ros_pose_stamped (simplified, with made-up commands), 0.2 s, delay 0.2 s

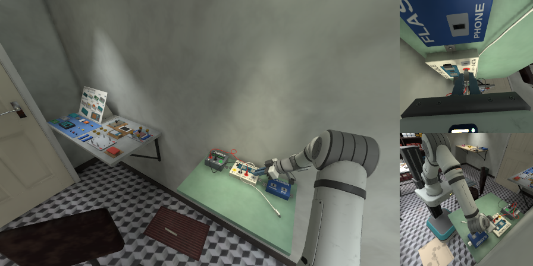R 671 55 72, 19 69 -70, -96 26 1, 11. Base. Camera 8 191 696, 82 23 -53, 28 -96 1
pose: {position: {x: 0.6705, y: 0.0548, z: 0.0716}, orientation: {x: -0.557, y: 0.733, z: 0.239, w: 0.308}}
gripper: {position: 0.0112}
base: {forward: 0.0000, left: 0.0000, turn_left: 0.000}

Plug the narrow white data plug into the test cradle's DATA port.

pose: {position: {x: 0.6697, y: 0.0524, z: 0.0603}, orientation: {x: -0.555, y: 0.738, z: 0.235, w: 0.304}}
gripper: {position: 0.0000}
base: {forward: -0.0002, left: 0.0000, turn_left: 0.000}
